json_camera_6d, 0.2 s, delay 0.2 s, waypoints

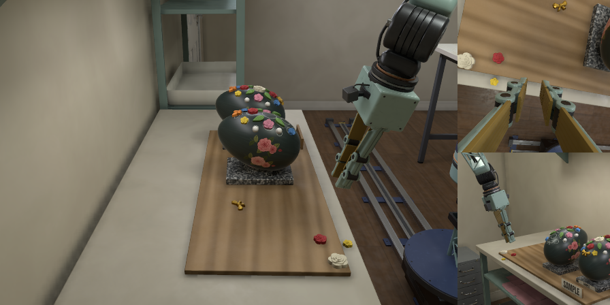R 264 49 930, -22 79 57, -3 -59 80, 26. Base. Camera 1446, -1 -90 -43
{"arm": {"position": [0.264, 0.049, 0.930], "rotation": [-0.975, -0.160, -0.152, -0.028, -0.594, 0.804], "gripper": 0.026}, "base": [0.000, 0.000, 0.000]}

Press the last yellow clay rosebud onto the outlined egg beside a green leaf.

{"arm": {"position": [0.276, 0.131, 0.891], "rotation": [-0.947, -0.163, 0.278, 0.321, -0.420, 0.849], "gripper": 0.026}, "base": [0.000, 0.001, 0.000]}
